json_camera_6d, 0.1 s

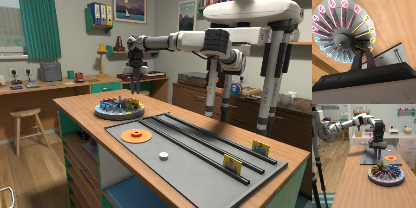R -100 -60 965, -4 96 29, 97 -3 24, 14. Base. Camera 336, 2 -96 -29
{"arm": {"position": [-0.100, -0.060, 0.965], "rotation": [-0.244, -0.289, 0.926, 0.969, -0.034, 0.244], "gripper": 0.014}, "base": [0.000, 0.000, 0.000]}

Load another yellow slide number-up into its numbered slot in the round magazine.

{"arm": {"position": [-0.058, -0.047, 0.926], "rotation": [-0.285, -0.287, 0.915, 0.958, -0.056, 0.281], "gripper": 0.014}, "base": [0.000, 0.000, 0.000]}
